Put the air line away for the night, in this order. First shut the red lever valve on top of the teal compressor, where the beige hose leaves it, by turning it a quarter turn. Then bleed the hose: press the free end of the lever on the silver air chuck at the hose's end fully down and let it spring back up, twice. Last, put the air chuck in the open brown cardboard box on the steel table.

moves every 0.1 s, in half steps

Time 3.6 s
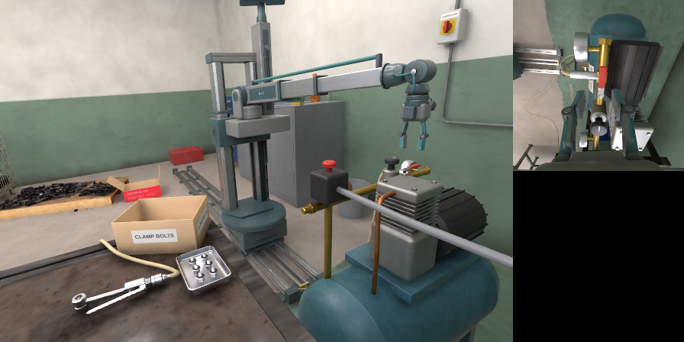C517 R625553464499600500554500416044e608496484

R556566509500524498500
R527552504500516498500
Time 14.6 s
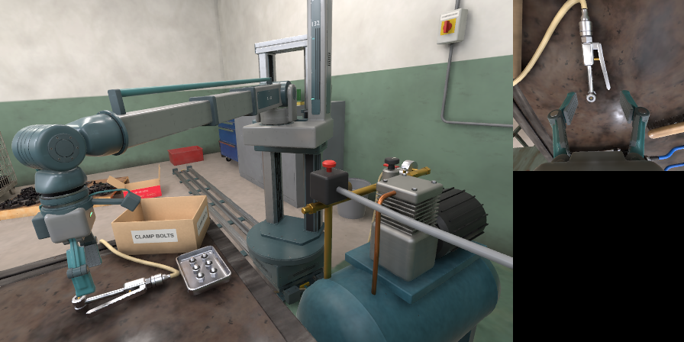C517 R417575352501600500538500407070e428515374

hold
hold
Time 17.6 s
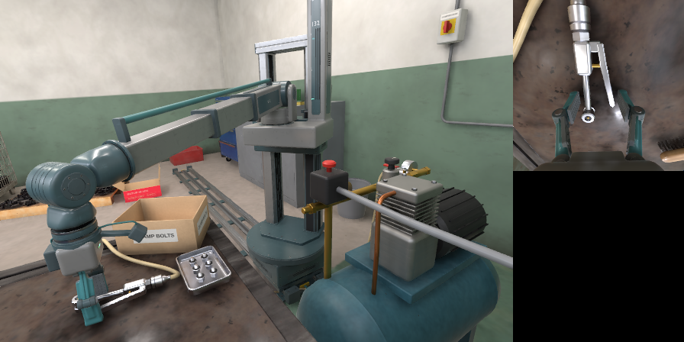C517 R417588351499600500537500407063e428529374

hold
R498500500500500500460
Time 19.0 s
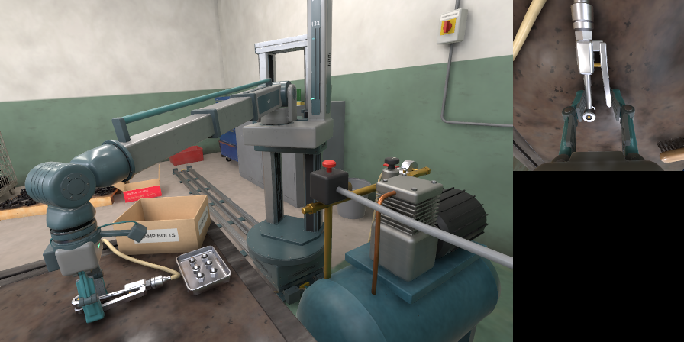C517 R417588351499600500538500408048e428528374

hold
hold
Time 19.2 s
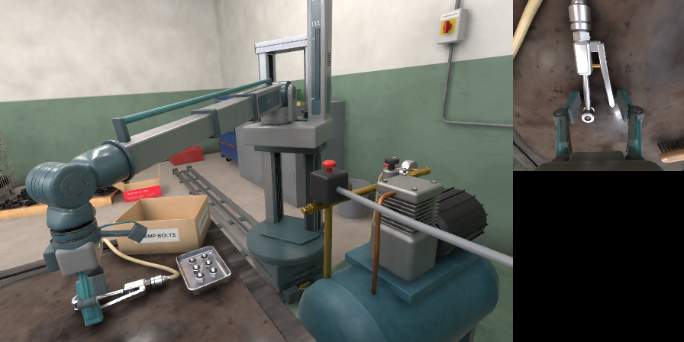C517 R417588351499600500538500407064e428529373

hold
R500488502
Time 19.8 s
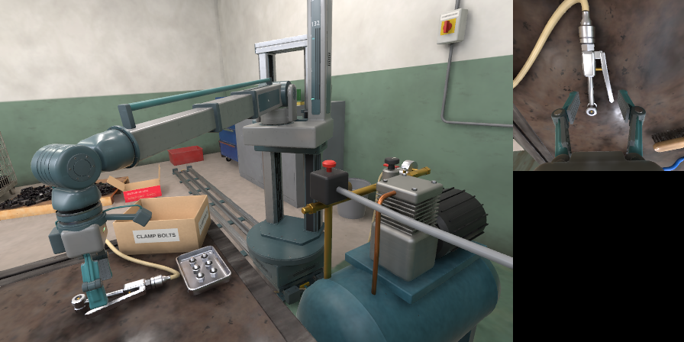C517 R421581354499600500538500407064e431522376

R577482548500496500500
R581492550
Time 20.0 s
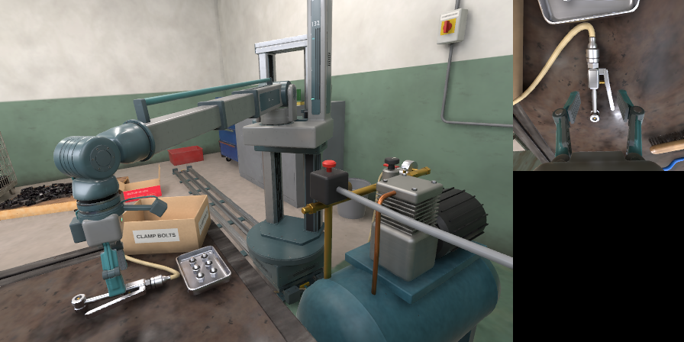C517 R426579357499600500539500408062e437520380

R581500550500496500500
R574506545
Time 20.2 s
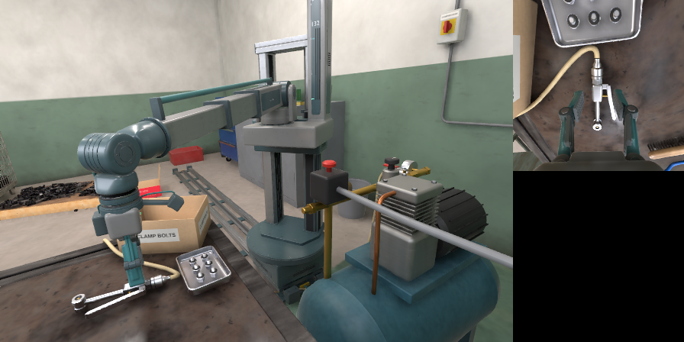C517 R435579362499600500540500408050e443520384

R558516535
R538520524
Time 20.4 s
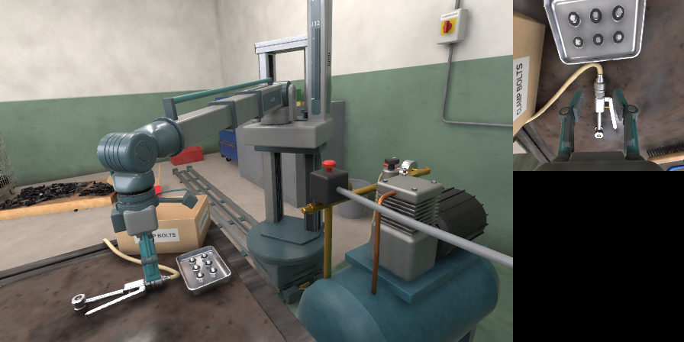C517 R439580365499600500540500408050e449521388

R520518513
hold
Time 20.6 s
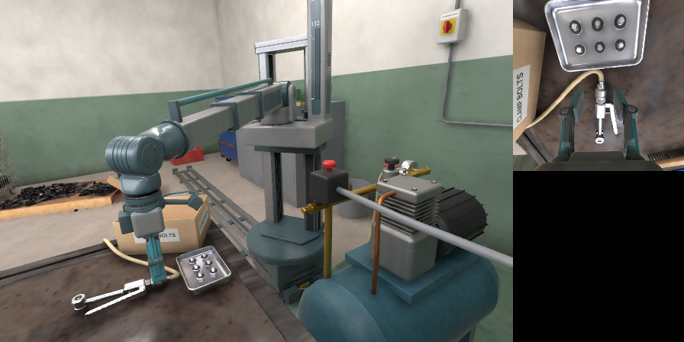C517 R441582366499600500540500408050e451522389

hold
hold
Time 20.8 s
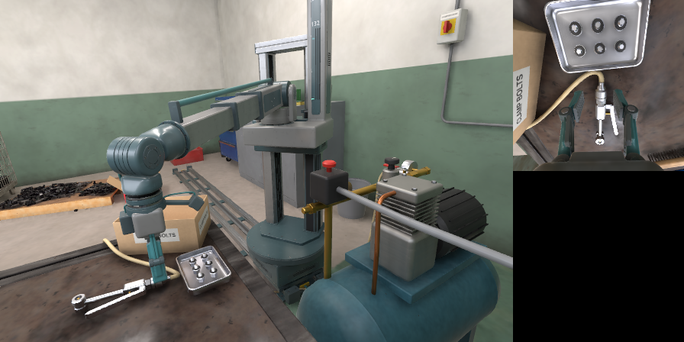C517 R441582366499600500540500408050e451523390

hold
R499512496500502498500
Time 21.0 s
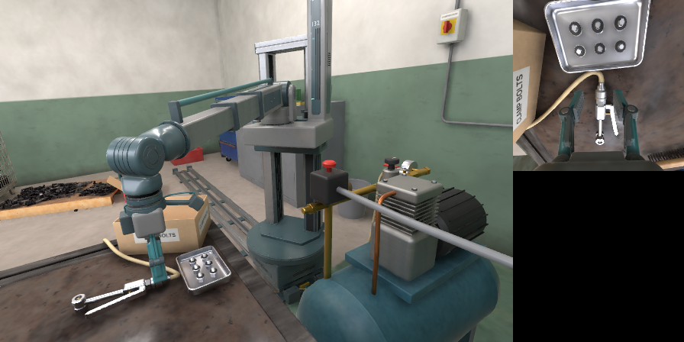C517 R441582366499600500540500408050e451523390

R499524492500506498500
R496532490500508498500
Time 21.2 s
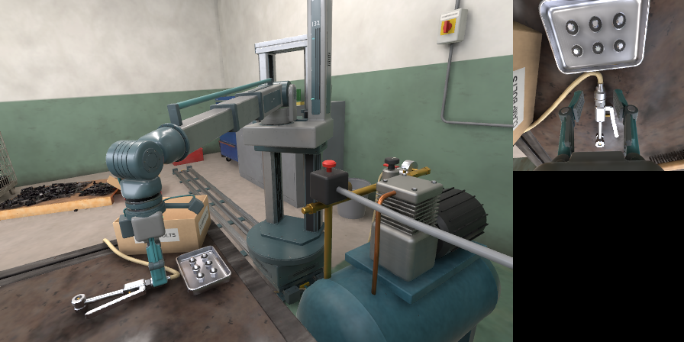C517 R441584366500600500539500408050e450524389

R497530492502508500460
R497522494500506500460
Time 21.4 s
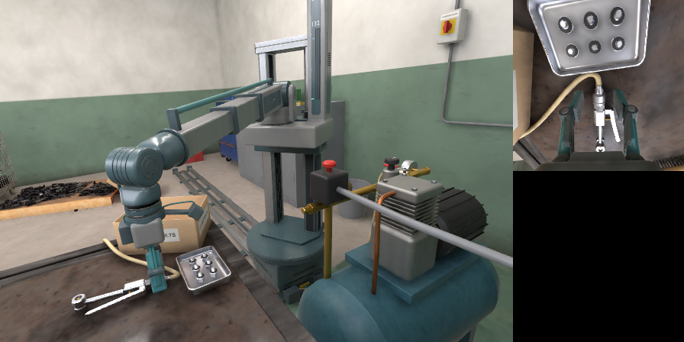C517 R441586365500600500537500407050e450527388

R499512496500504500460
R500506498500500500460
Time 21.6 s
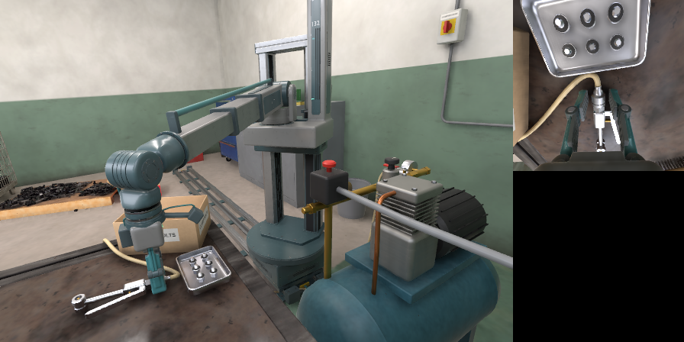C517 R441588365500600500535500406029e450528388

R500502500500500500464
hold
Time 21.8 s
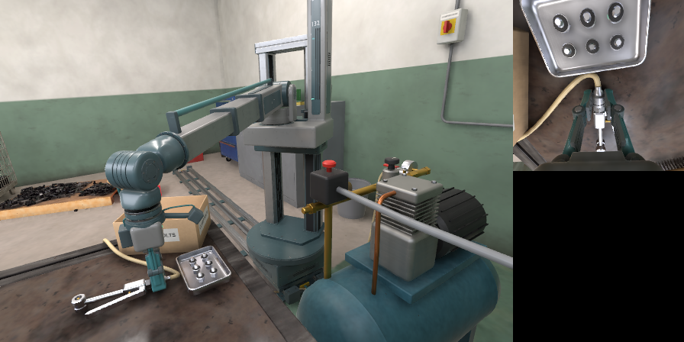C517 R441588365500600500536500407020e450528388

hold
hold
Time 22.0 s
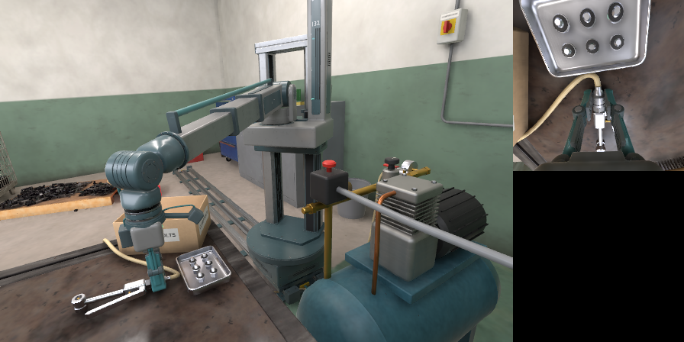C517 R441588365500600500536500407019e450528388

hold
R470478503
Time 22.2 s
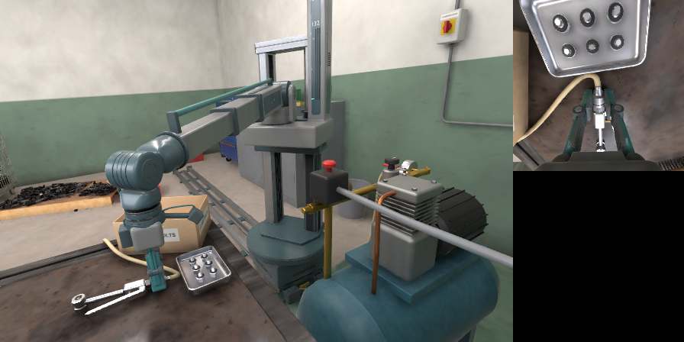C517 R441588365500600500536500407019e450528388

R438454504
R406430505
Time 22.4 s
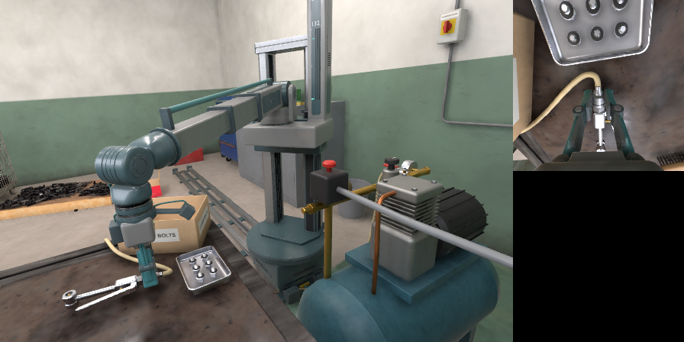C517 R435584365501600500536500407019e446526388

R393418505
R388416506500498500500
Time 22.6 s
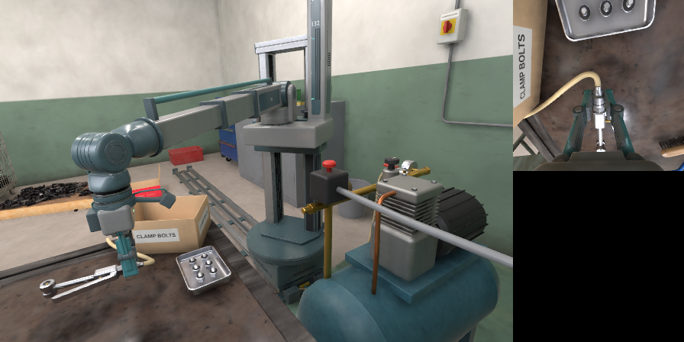C517 R426577365501600500536500407019e438520388

R386412508
R387412514
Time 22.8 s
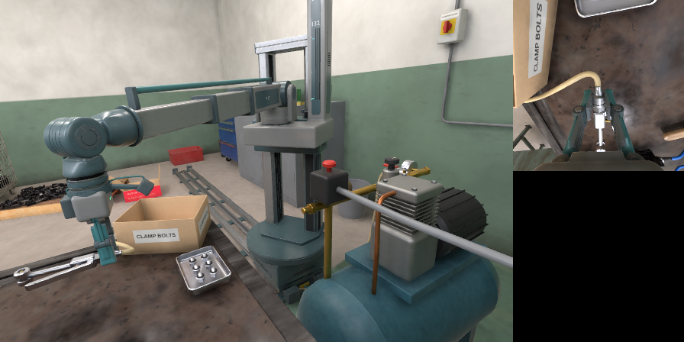C517 R416570366501600500536500407019e430514388

R390410522
R397412537
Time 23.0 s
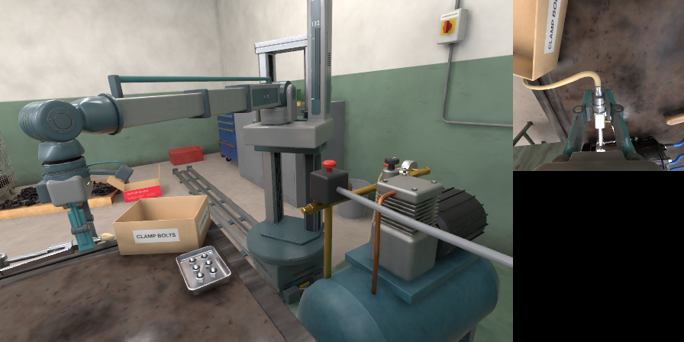C517 R409565367501600500536500407019e421507389

R405410554500502502500
R419414576
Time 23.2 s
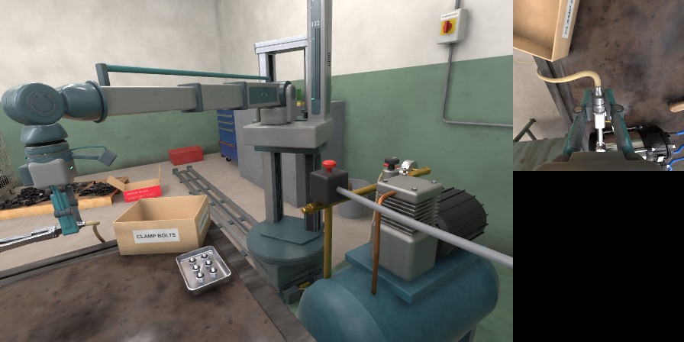C517 R401557371501600500536500407019e414501392

R434414590500504502500
R446420602
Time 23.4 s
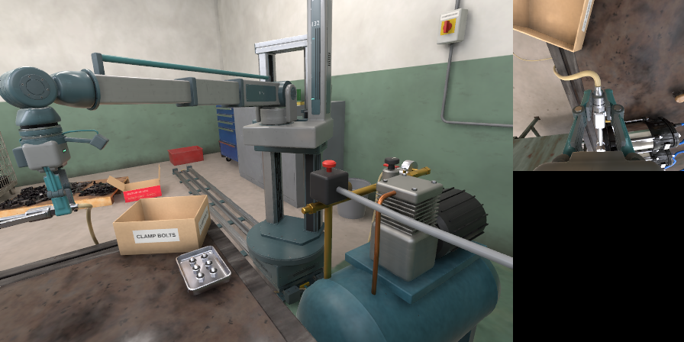C517 R394548380501600500535500406019e408495398

R455420609500504502500
R458424614500504502500
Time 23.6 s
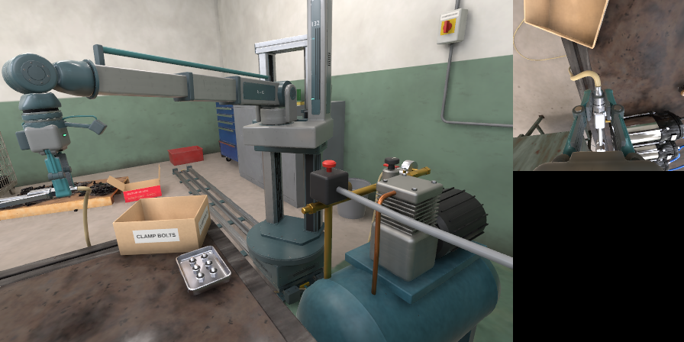C517 R390542389501600500534500406019e405489407

R460424616500506502500
R462426614
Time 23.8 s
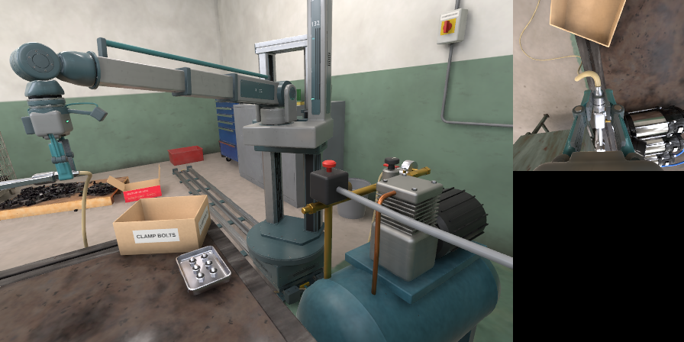C517 R386536399500600500533500405019e402483416

R463428609500504500500
R467436599500504500500
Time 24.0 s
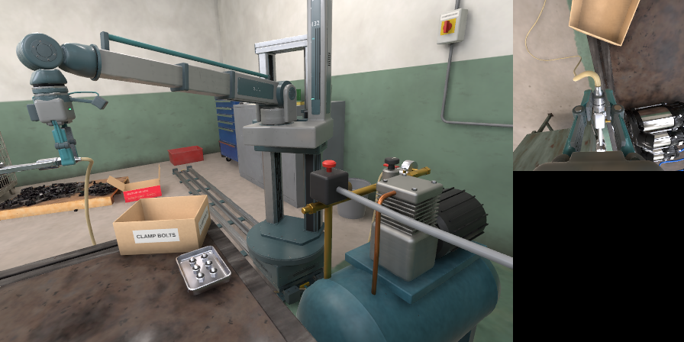C517 R384531406500600500532500405019e400478424

R471446582
R482464554
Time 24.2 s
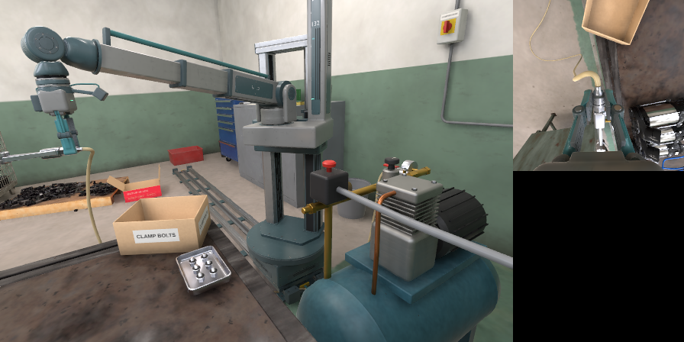C517 R381526415501600500530499405019e398474431

hold
hold
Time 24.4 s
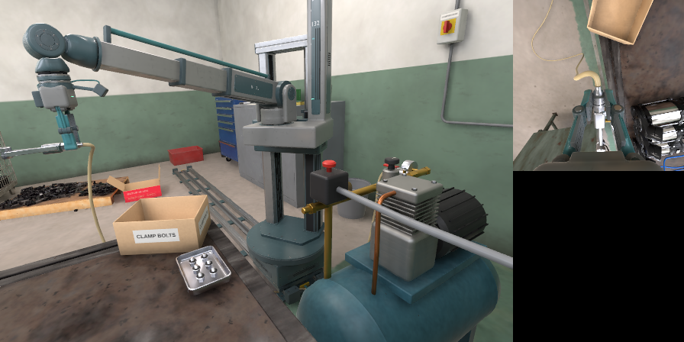C517 R380524417501600500531500405019e397472434

hold
hold
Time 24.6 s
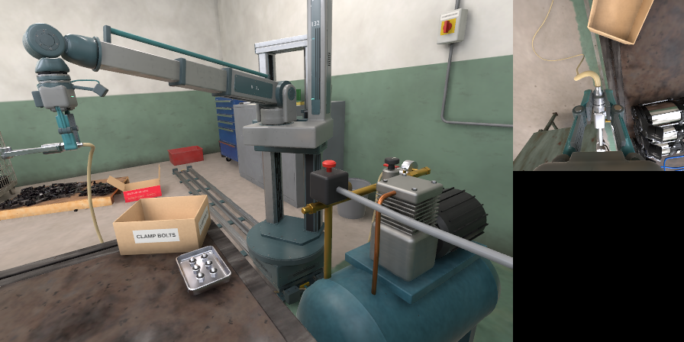C517 R380524417501600500531500405019e397472434

hold
hold
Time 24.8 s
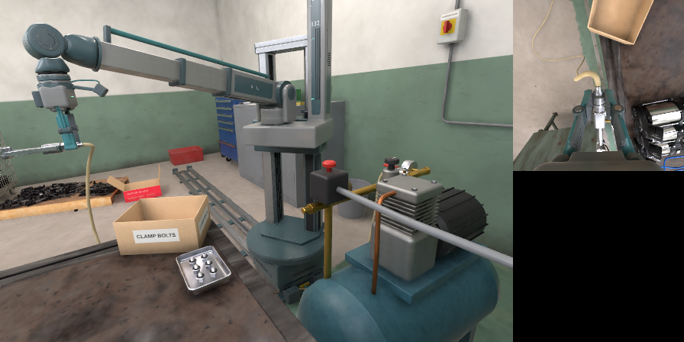C517 R380524417501600500530500405019e397472434

hold
hold
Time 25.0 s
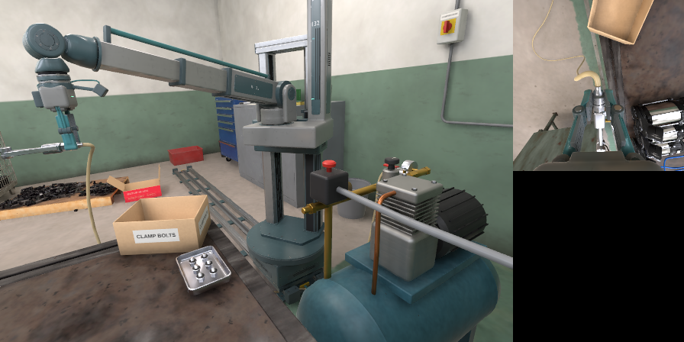C517 R380524417501600500530500405019e397472434

hold
hold
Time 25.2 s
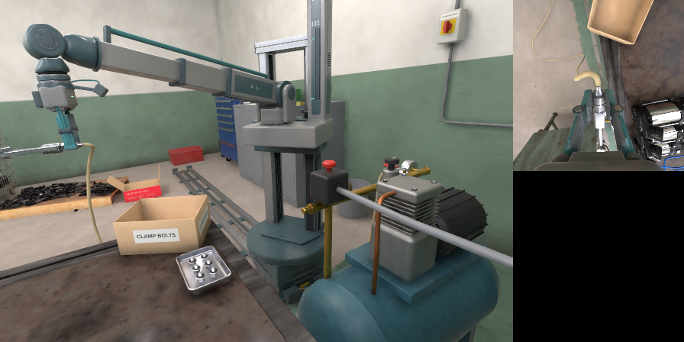C517 R380524417501600500530500405019e397472434

R525498504500512502500
R552500508500524502500
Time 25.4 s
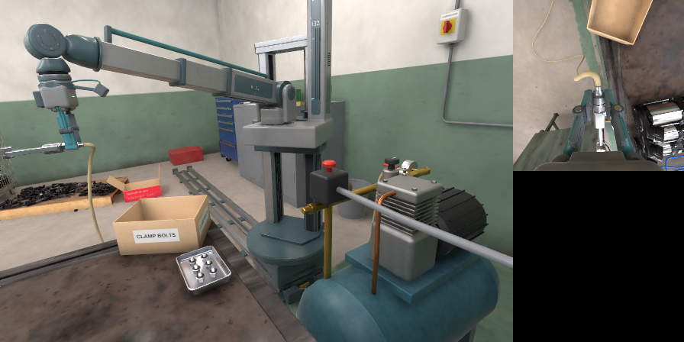C517 R382524417501600500527500404019e397472434

R581500509500536502500
R593500509500542502500
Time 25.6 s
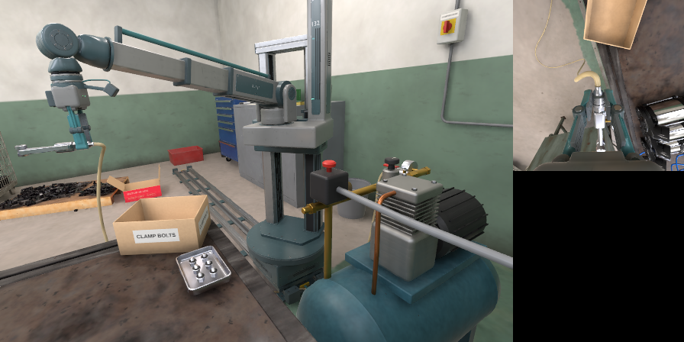C517 R389524418500600500517500401019e403472435

R597500509500544502500
R598498506500546500500
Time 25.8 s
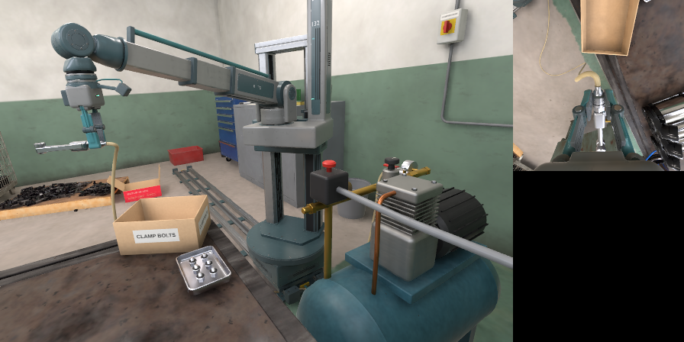C517 R397525418500600500504500400019e411473437

R598498504500546500500
R597500500500546500500
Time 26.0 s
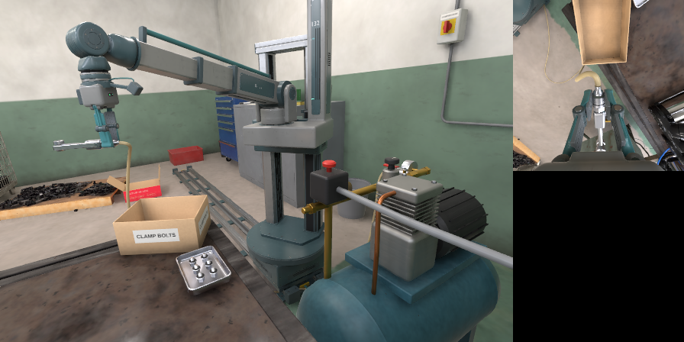C517 R403525419500600500494500400019e419473438

R599500498500544500500
R599502496500544500500
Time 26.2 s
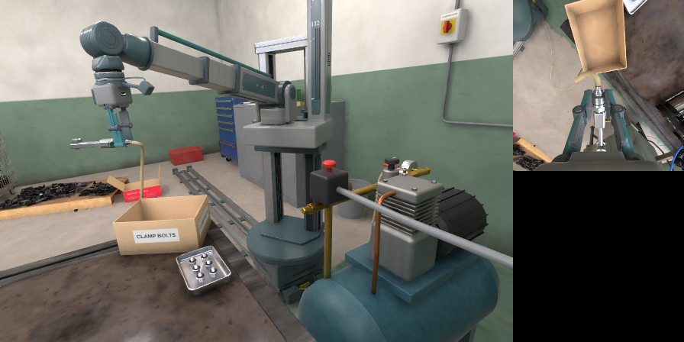C517 R411525419500600500481500402019e426473438

R598502494500544500500
R598502490500546500500
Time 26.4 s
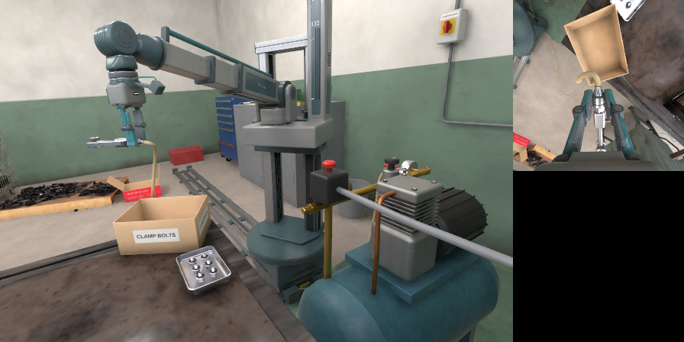C517 R419525418500600500468500405019e433473438

R595502489500544502500
R589500488500542500500
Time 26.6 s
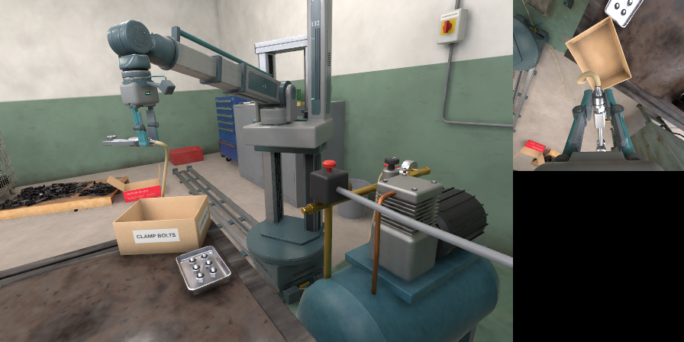C517 R429525417500600500453500412019e441474438

R577500489500534500500
R562500492500528500500
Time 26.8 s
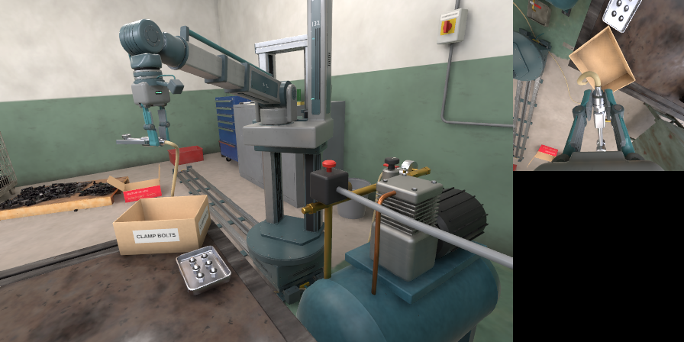C517 R436526416500600500445500417019e447474437

R539500494500518500500
hold
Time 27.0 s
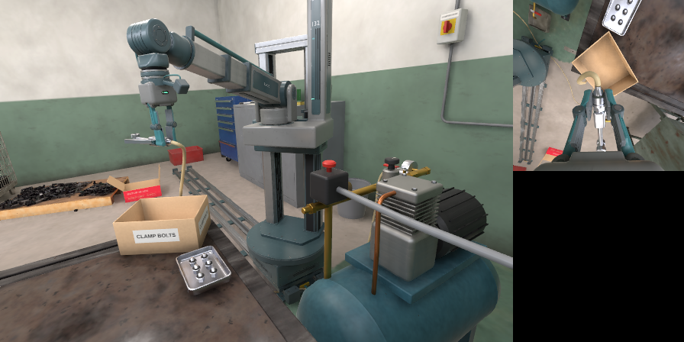C517 R439526416500600500441500419019e451474437

hold
hold
